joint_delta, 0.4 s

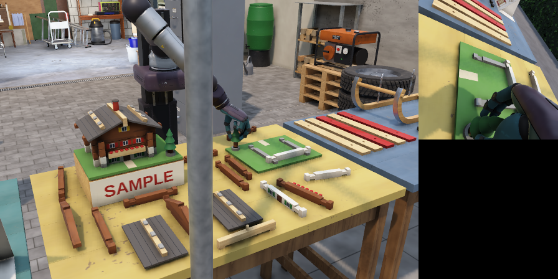R joints 33 62 48 111 -42 8 -33, 479 146 70, -1 -1 -100, 42 91 -1, 24, tips 16 25 124, 24 64 125, 7 65 125, -10 42 57, -21 41 52. Torso joints 791. Base. Camera 1680 -484 616, -85 36 -38, 40 92 0

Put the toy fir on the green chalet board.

R485510479495495484501485t500509499i499496499m500495499r500500500l501499501
